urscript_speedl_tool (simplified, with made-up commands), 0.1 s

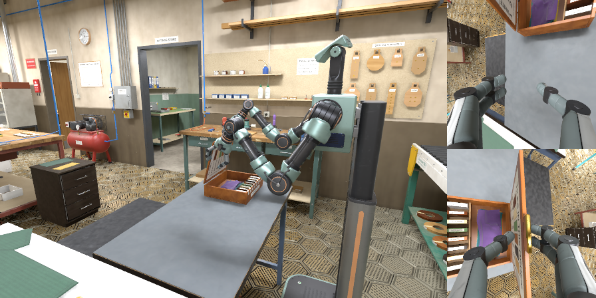R 24 296 1541, -57 80 -20, -79 -47 38, 23, tips 0 -20 146, 12 21 147, -12 20 147. L -45 359 1185, -40 84 38, 76 53 -37, 50, tips 0 34 146, 12 -33 147, -12 -33 147. Base. Camera 1458, 0 24 97, 100 0 0

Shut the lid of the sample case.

right: speedl(in_tool([0.006, -0.077, -0.017, -0.04, 0.09, -0.01]), a=5)
right: rq_move(211)
right: set_thumb([0.000, 0.000, 0.000])
right: set_index([0.000, 0.000, 0.000])
right: set_middle([0.000, 0.000, 0.000])
left: speedl(in_tool([0.000, 0.000, 0.000, 0.00, 0.00, 0.00]), a=5)
left: rq_move(154)
left: set_thumb([0.000, 0.000, 0.000])
left: set_index([0.000, 0.000, 0.000])
left: set_middle([0.000, 0.000, 0.000])
set_base([0.000, 0.000, 0.00])
